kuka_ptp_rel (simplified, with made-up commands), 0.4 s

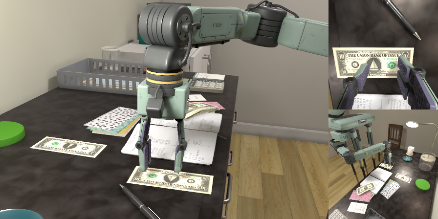R joints -70 98 -88 92 -82 92 -24, -18 491 39, 0 0 -100, -10 99 0, 50. Torso joints 549. Camera -564 326 336, 91 27 -33, 30 -95 3

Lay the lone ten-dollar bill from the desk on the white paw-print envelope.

PTP_REL {A1 -0.05, A2 -1.51, A3 -1.68, A4 0.29, A5 -1.49, A6 -1.55, A7 0.12}
GRIP(9.7)
